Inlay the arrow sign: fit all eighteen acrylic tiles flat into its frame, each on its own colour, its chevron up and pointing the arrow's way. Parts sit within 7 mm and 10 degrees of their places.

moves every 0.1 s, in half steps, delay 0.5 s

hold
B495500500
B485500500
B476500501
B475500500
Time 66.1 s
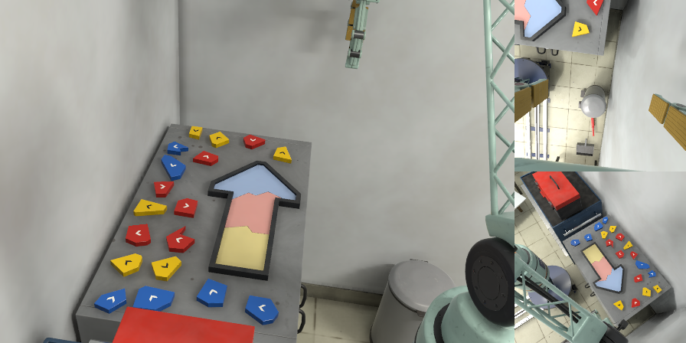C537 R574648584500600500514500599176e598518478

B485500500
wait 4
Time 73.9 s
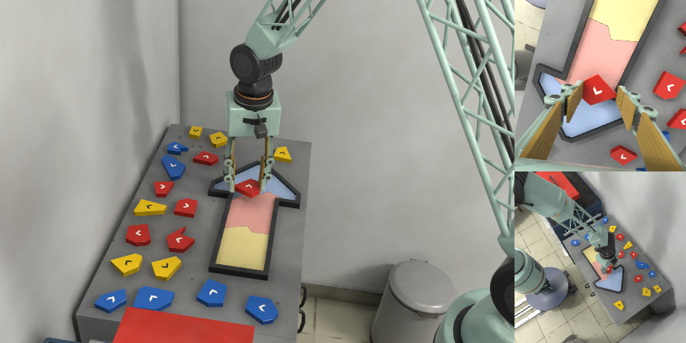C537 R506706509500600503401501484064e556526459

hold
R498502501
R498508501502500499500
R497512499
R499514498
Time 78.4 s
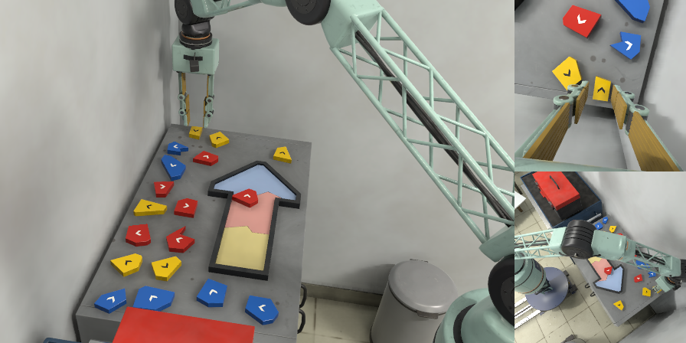C537 R467709587501600498401501511045e535581503

R500514500
R498526501
R496534501
R498528501
R500516500
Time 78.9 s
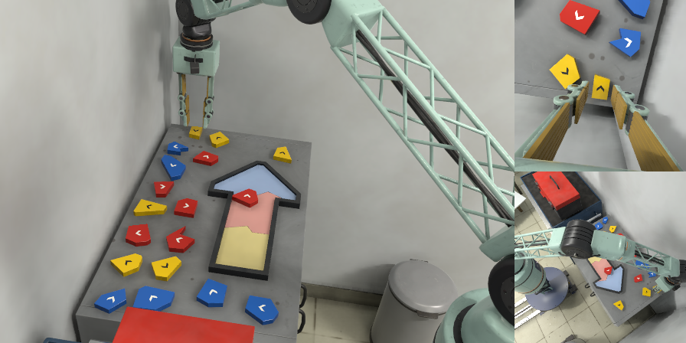C537 R467710588500600500401500511045e536580503

R500506500
hold
hold
R500498500500500500479
hold
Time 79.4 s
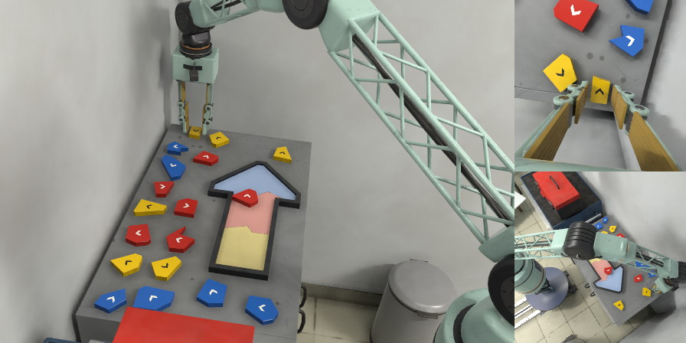C537 R467716588500600500401500511045e535584504

hold
hold
hold
hold
hold
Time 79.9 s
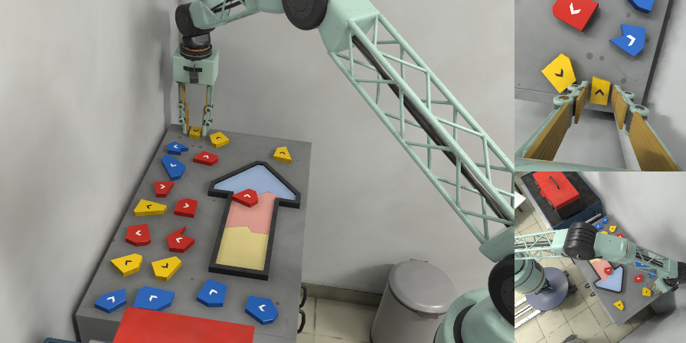C537 R467717588500600500401500511045e535584504

hold
R500494500
R500486500
R502466499
R503450495500504500500
R505444475500516500500
R510456453500532500500
R516474424499552498500
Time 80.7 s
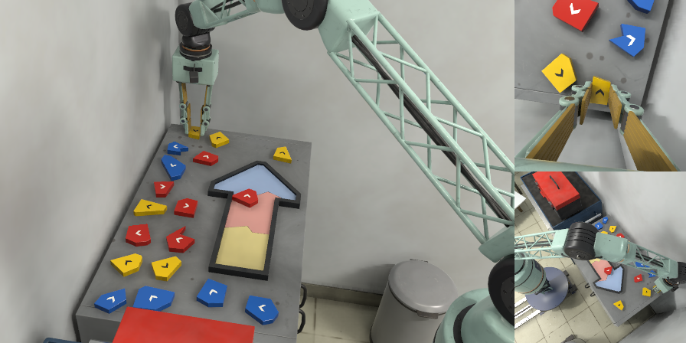C537 R467716588500600500401500511032e535584504

R521488401497568499500
R522498390497574499500
R524498390497574497500
R524498390495574497500
R522498390495574497500
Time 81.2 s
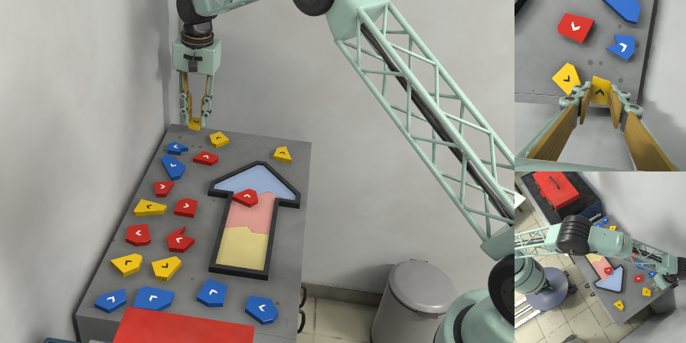C537 R468705581499600501404499528032e538569496

R523498392495574497500
R523500392495574497500
R525500392495574497500
R523498392495574497500
R523498392496574499500
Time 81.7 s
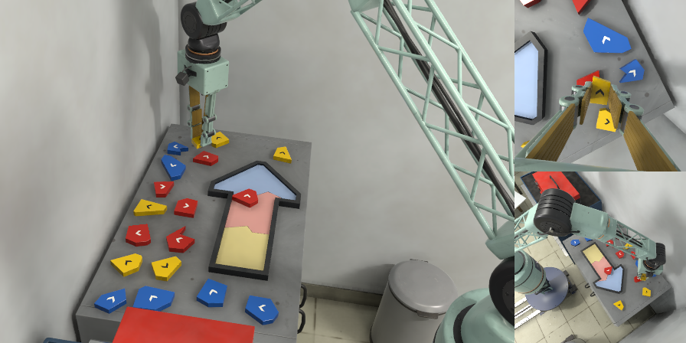C537 R474704555499600502438498578032e541552483

R523500394496574499500
R523500394496572499500
R521500395493572498500
R522500397493570498500
R520498397496570499500
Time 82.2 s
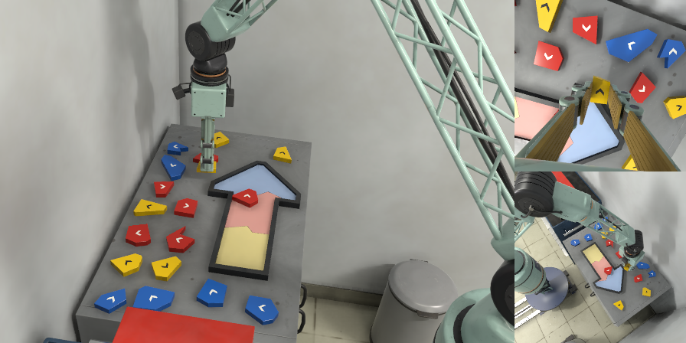C537 R481704524500600502510498600032e544536464

R522498397496572499500
R522500397496572499500
R522502397495570497500
R520500397496570499500
R521500399496570499500
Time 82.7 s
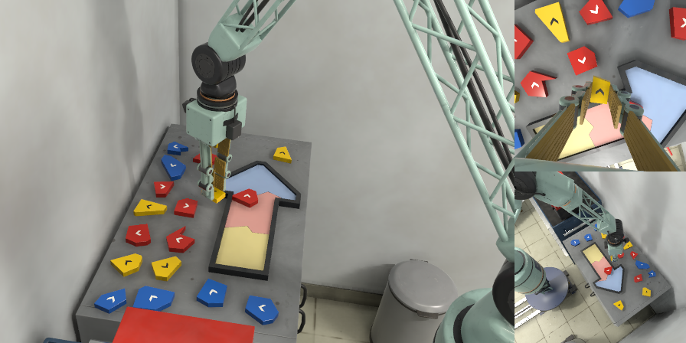C537 R486704499500600501565499576032e546528452

R519502414496560499500
R511510440496540499500
R504516467494522500500
R501520489496508499500
R500516500
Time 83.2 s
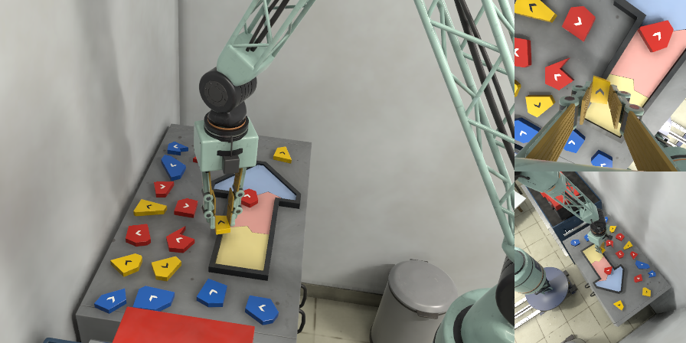C537 R493704469499600501599500514032e549519434

R498512501
hold
hold
hold
R498502501502502499500
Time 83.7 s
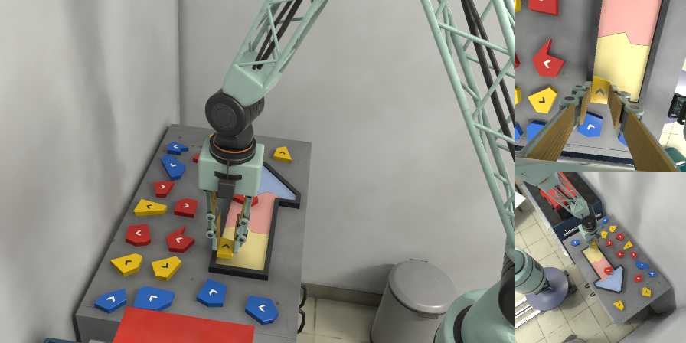C537 R496707457500600500599500487032e547519431

R497506503504502501500
R497512503
R498514501
R500516500
R500514500
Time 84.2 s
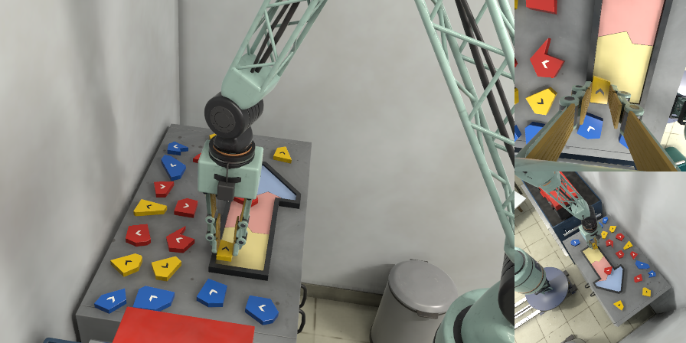C537 R495709457500600500599500487032e546520432

R499510498
R499508498
R499508498
R499508498500500500510
R499508498500500500506
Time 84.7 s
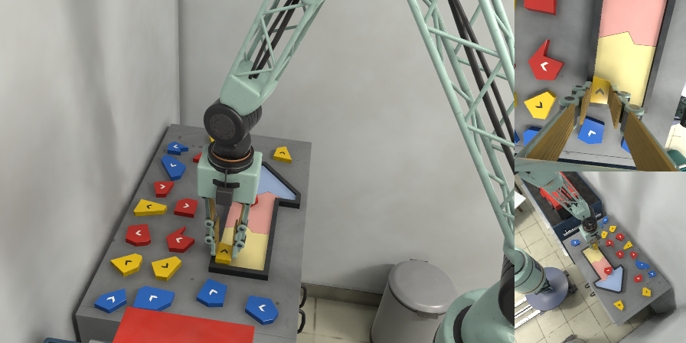C537 R495712458500600501599501486032e543522432

hold
hold
hold
hold
hold
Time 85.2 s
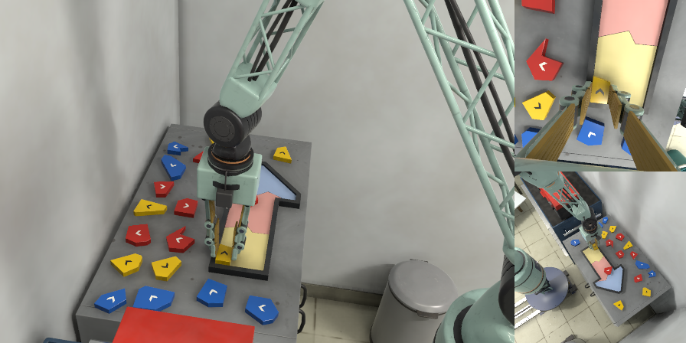C537 R495713458500600501599501486032e543523433

hold
hold
R500496500
R498488501
R496474501500498500500
R489464499500494500533
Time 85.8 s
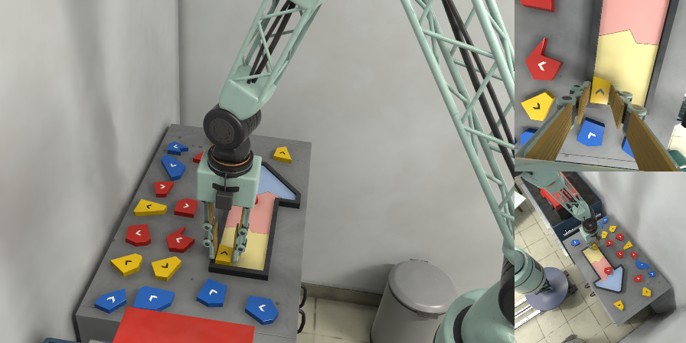C537 R495714457499600501599501486039e542523433

R467462496500482500500
R439470492500470500500
R408484489499454498500
R388494485499444498500
R379502483499440498500
R378504484498438501500
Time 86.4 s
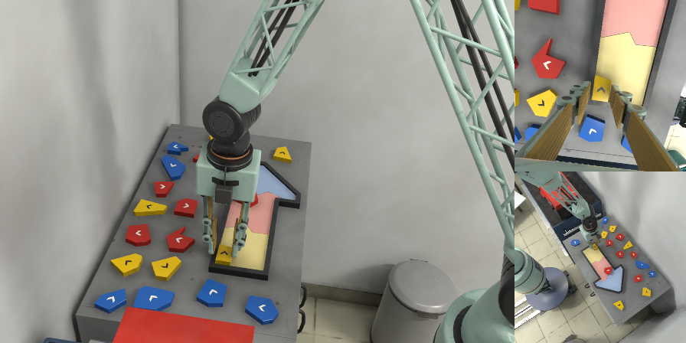C537 R493708457499600501599501490043e546520430

R378510486499438503500
R386516485499442504500
R410524486499456504500
R439526492499470504500
R467520496499484504500
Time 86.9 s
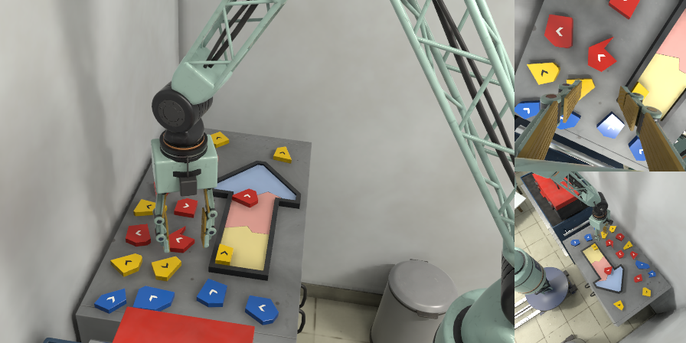C537 R470704454501600501595499530072e535526427

R487512500499494504500
R498504501
R500502500499500504500
R500500500
hold
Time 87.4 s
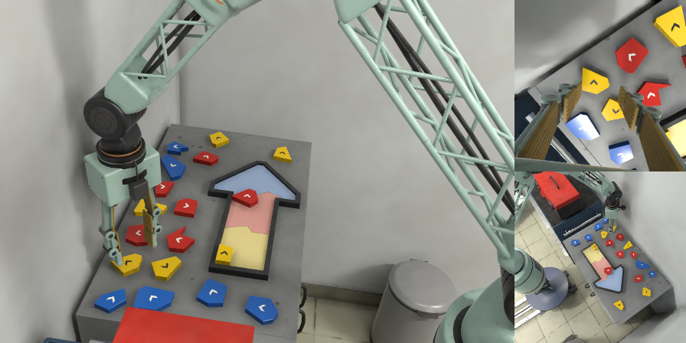C537 R443709450502600500571498570072e518539425

hold
R500506500
R500512500
R498524501
R498532501
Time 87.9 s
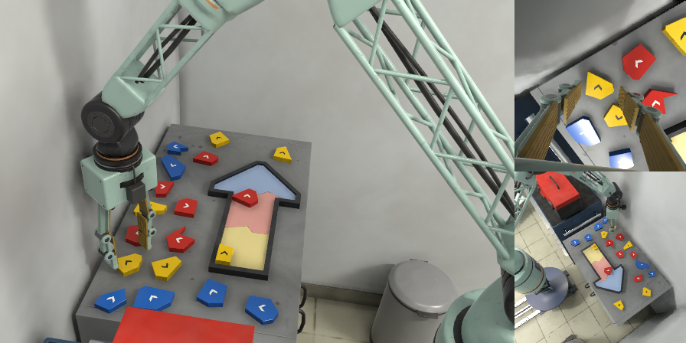C537 R443710450500600500570500571072e519539426

R498528501
R500516500
hold
R500502500500498500500
hold
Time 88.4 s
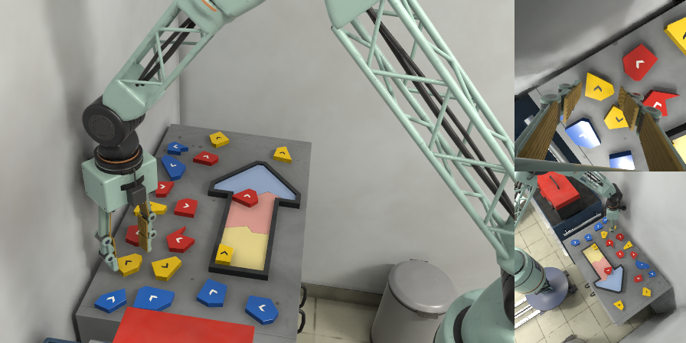C537 R443712450500600500570500571072e517540426

R500500500500500500479
hold
hold
hold
hold
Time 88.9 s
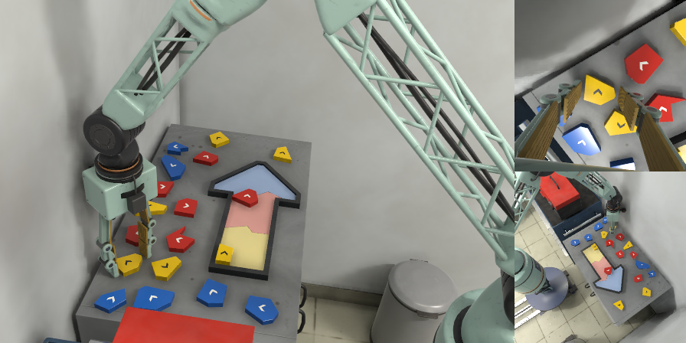C537 R442717451500600500570500571072e515542427

hold
hold
hold
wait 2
R500494500500500500490
R500486500
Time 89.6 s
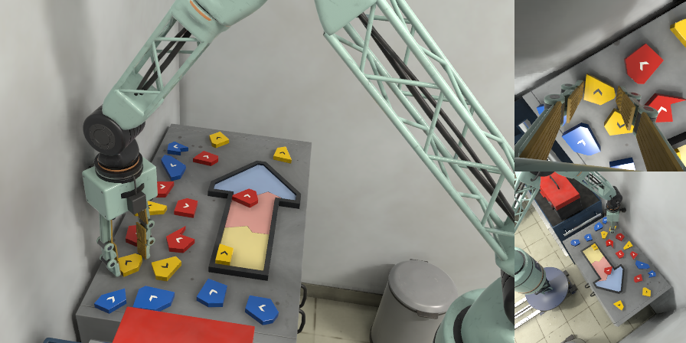C537 R442717451500600500570500571058e515542427

R502466499
R504450501500502500500
R523446507500510500500
R545458515500520500500
R577476524500534500500
R600490531499546498500
R616498537497554499500
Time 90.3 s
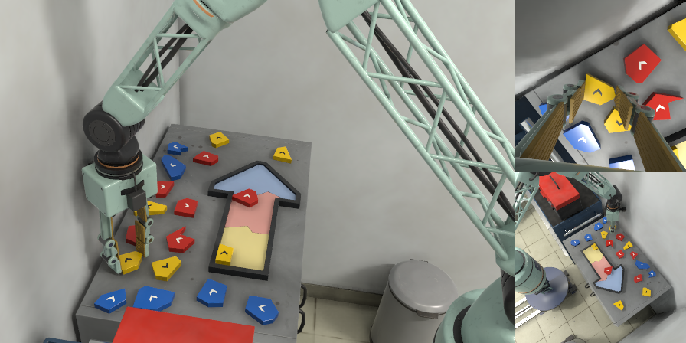C537 R442713451500600500570500571058e517540426

R621498539499556496500
R623498539499556496500
R619500538501554496500
R614500536500550494500
R602502531500546494500
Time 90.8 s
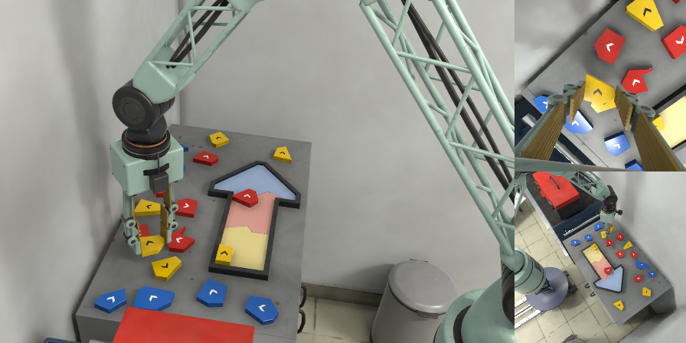C537 R457704455498600500585501553058e530530428

R574506523500534494500
R545512515501520496500
R519518507501508496500
R505520503
R498516501501500497500
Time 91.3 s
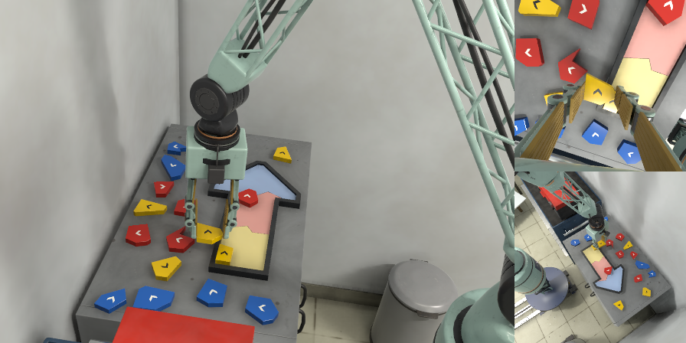C537 R489704465497600500600503505058e547520435

R498508501
R499502498
hold
hold
hold
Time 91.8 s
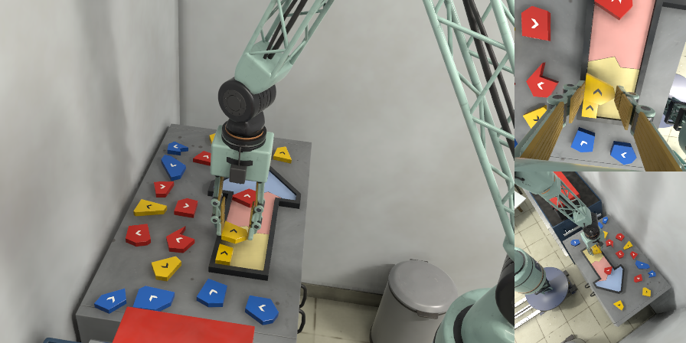C537 R500708469499600500599501487058e549521439

R500504500
R498506501
R498512501
R500514500
R500516500
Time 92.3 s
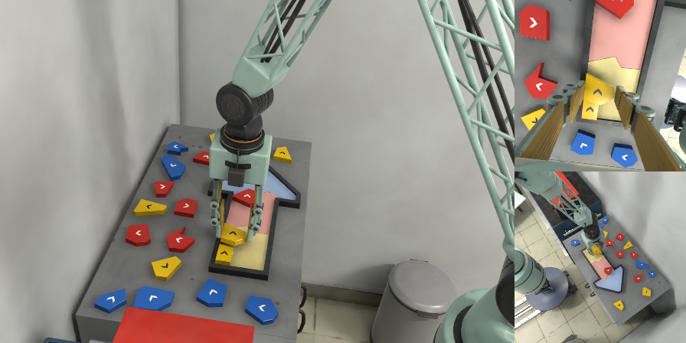C537 R500709469500600500599500487058e549521439

R500514500
R499510498
R499506496
R499504496
R499504498500500500510
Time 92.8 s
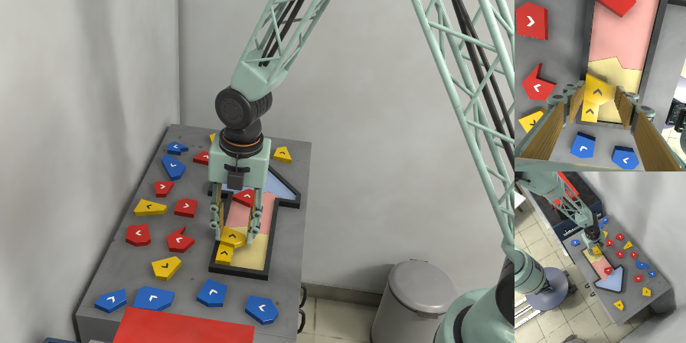C537 R500712469500600500599500487058e547523440

R500502500500500500506
hold
hold
hold
hold
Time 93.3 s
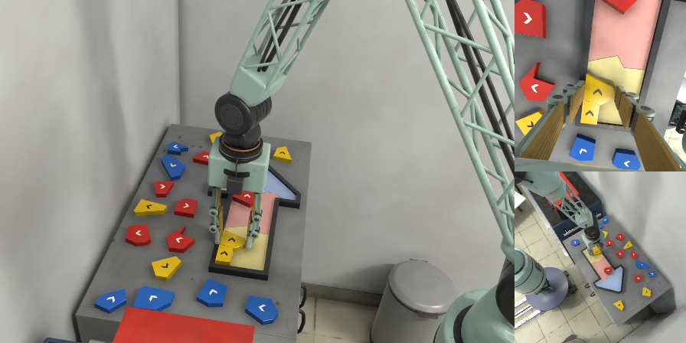C537 R500713468500600500599500487058e545524440

R500494500
R498488501
R497474499
R490466495500496500512
R469462482500486500500
R444470469499476498500
R417484455499466498500
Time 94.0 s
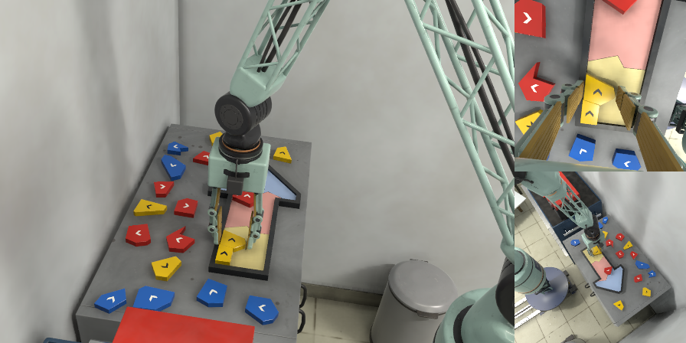C537 R500713468500600500599500487064e546523440

R399496444499458498500
R391508440498454501500
R399516444499456503500
R419524456499466503500
R442526468499476504500
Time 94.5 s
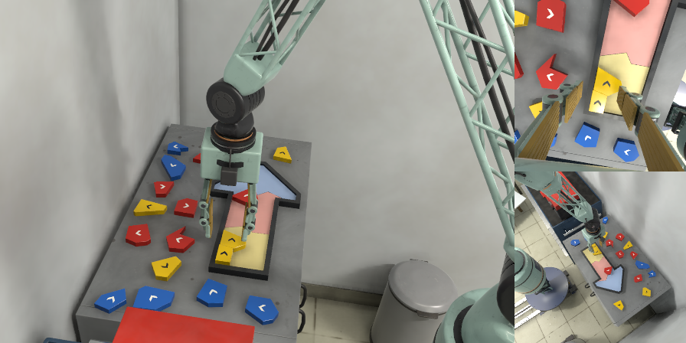C537 R493705465500600500600500496074e548520435

R470520484497488505500
R490510495497496505500
hold
hold
R500506500
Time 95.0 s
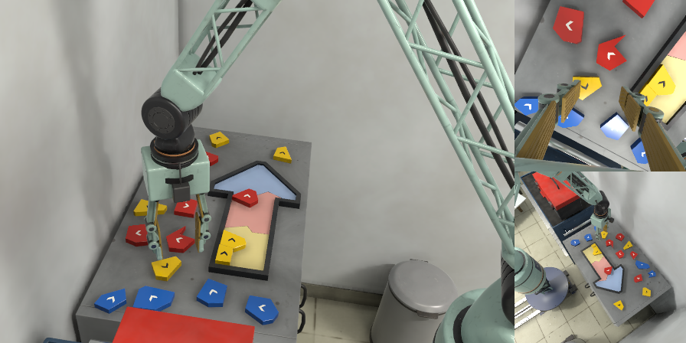C537 R467708450502600501594498535076e530529425

R500514500
R500526500
R500532500500498500500
R497528499
R497518499
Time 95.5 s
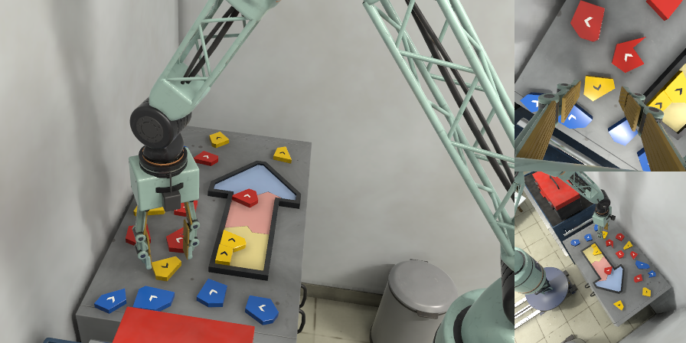C537 R464710449500600500592500538076e529530425

hold
hold
R500500500500500500479
R500500500
hold
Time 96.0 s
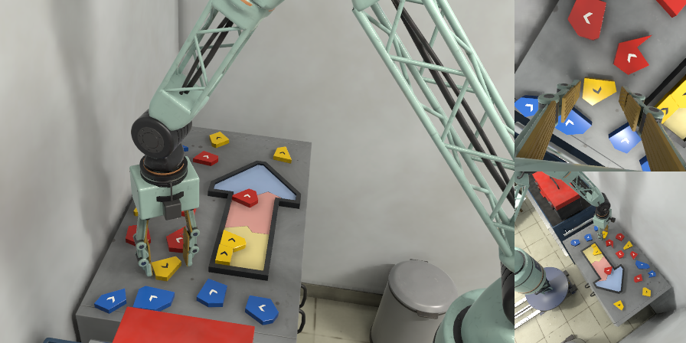C537 R464716449500600500592500539076e525533427

hold
hold
hold
hold
hold
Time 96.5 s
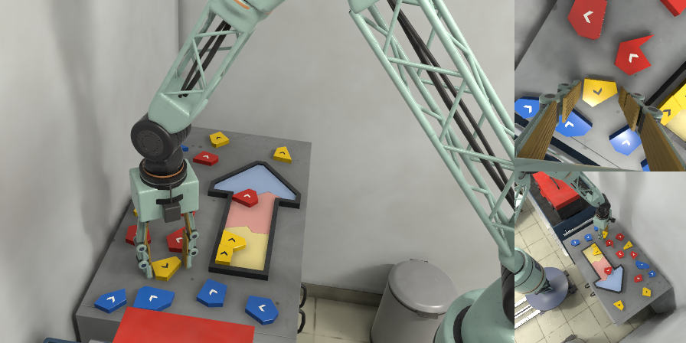C537 R464717449500600500592500539063e525534427

R500494500
R500484500
R501464502
R503450503500496500500
R511448507500484500500
R519458515500466500500
R533476525499446498500
R540490534499432498500
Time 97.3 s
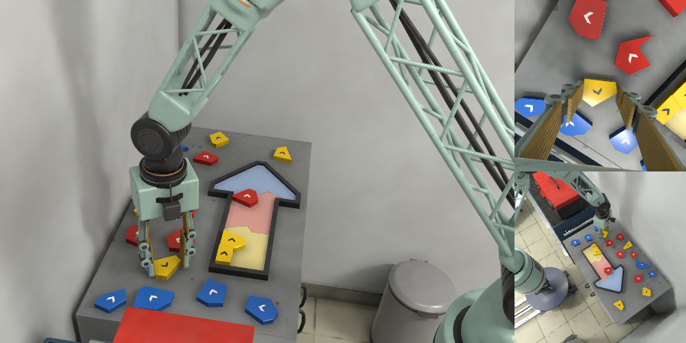C537 R464715449500600500592500539063e526533426

R543500537499428498500
R545500536499426498500
R545498536501426497500
R545500536501426497500
R544500534501426497500
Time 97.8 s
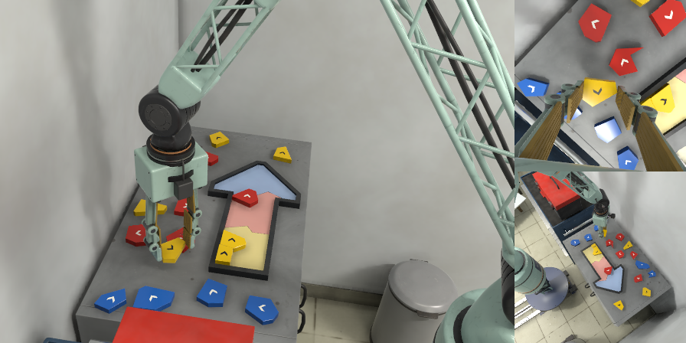C537 R468704452499600500580500560063e535526426

R545500536502426499500
R544500534502426499500
R544500534501426497500
R544500534501426497500
R545500536501426497500
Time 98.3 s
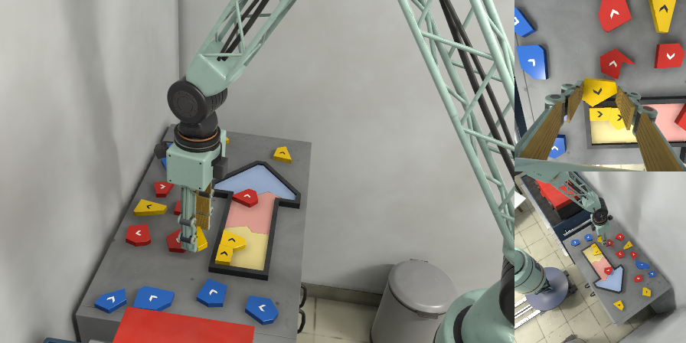C537 R480704461500600499524501597063e541523432

R545500536502426499500
R542500535504428499500
R536502528504440499500
R525508519501458497500
R514514512501476497500
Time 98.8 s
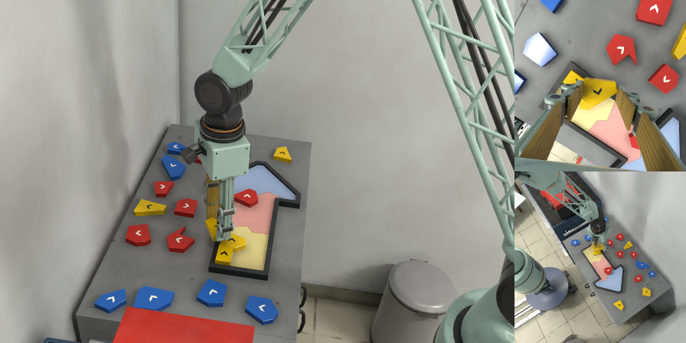C537 R491704471500600499456501590063e547521438

R506520505501490497500
R500518500
R500512500
R500504500
hold
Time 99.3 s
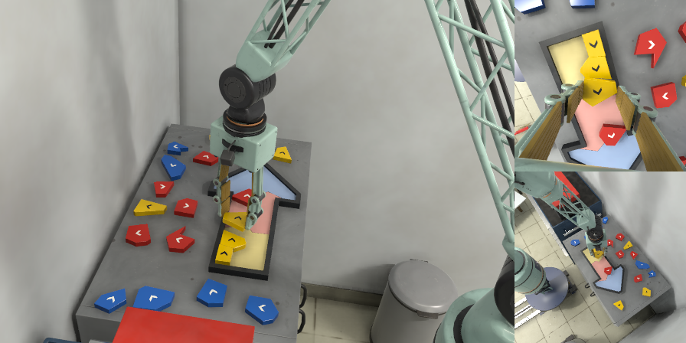C537 R502705479500600500413500549063e552521443

hold
hold
R499504498
R499508498
R497512499
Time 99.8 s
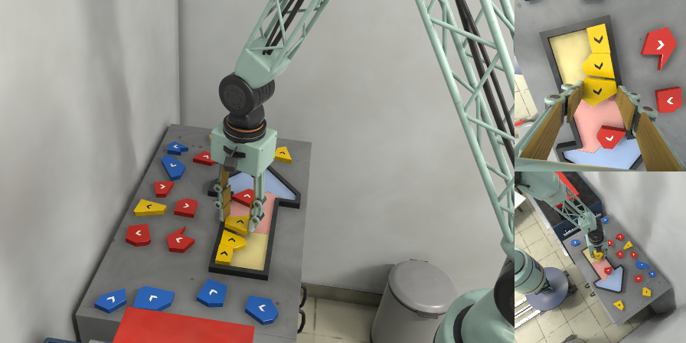C537 R502709479501600501412500547063e550522444

R500514500
R500514500
R500514500
R498510501
R498508501
hold
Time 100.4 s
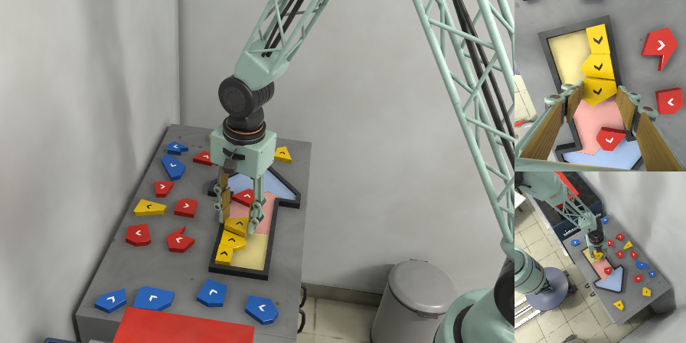C537 R502710479501600501412500547063e549523445

R500502500502500499510
R500502500502500499506
hold
hold
hold
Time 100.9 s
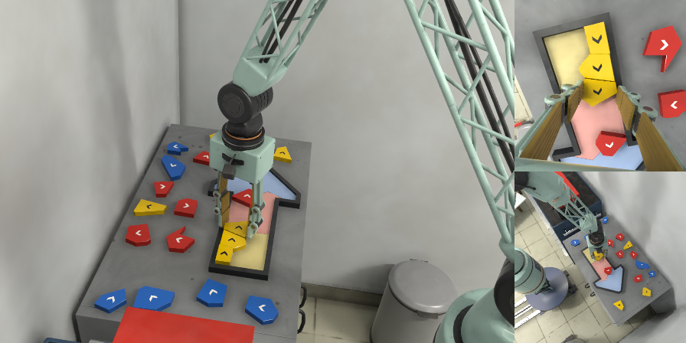C537 R501714479501600501412500547063e547525446

hold
hold
hold
R500494500
R499488498
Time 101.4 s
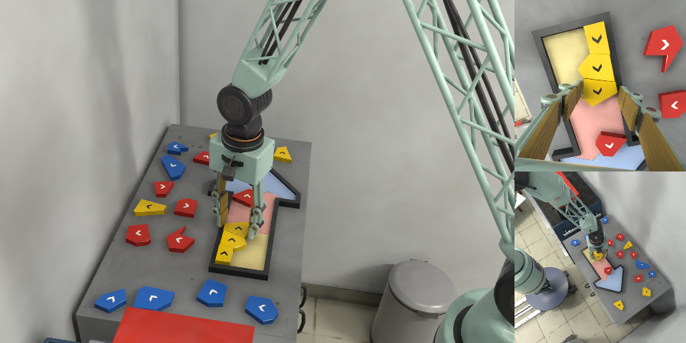C537 R501714479501600502412500547069e546525446

R499474496
R493464492500502500509
R479460473498506501500
R460470452498512501500
R439484427500518500500
R426494412500522500500
R421500401498522501500
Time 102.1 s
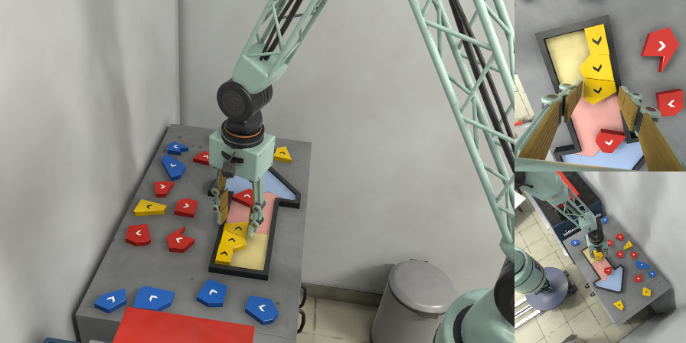C537 R501710479501600502412500547069e548524445

R421500401496522501500
R419500402496524501500
R419502402497524503500
R419510404495522504500
R425516408495522504500
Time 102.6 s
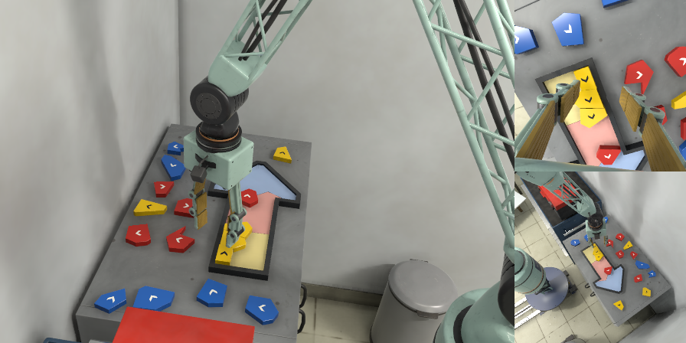C537 R487704462501600502420500560078e546521433

R440524429495518504500
R461524449497512503500
R480518475
R491512490
hold
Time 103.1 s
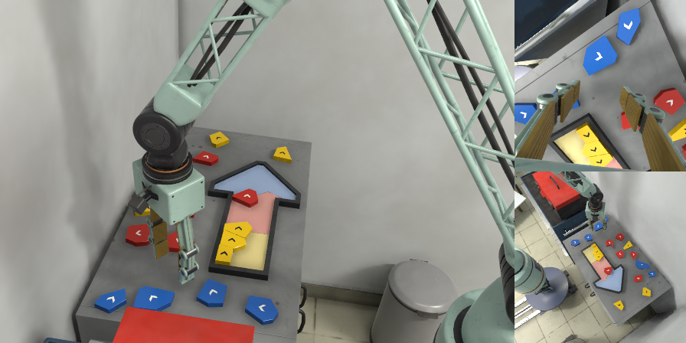C537 R464706434502600502436500577078e531526415

R500502500497500503500
hold
hold
R500506500
R500512500
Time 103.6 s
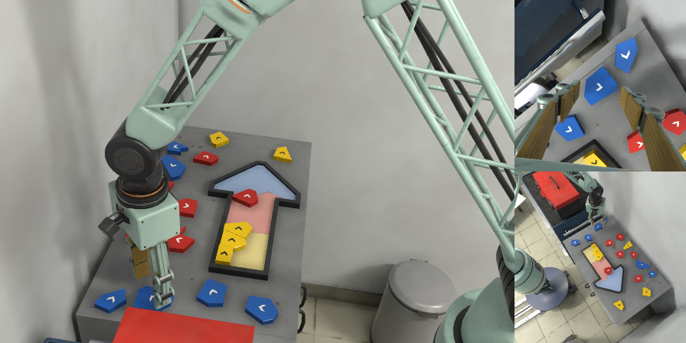C537 R459710427501600501440500580078e526530412

R498524501
R498530501
R498526501
R500516500
R500508500
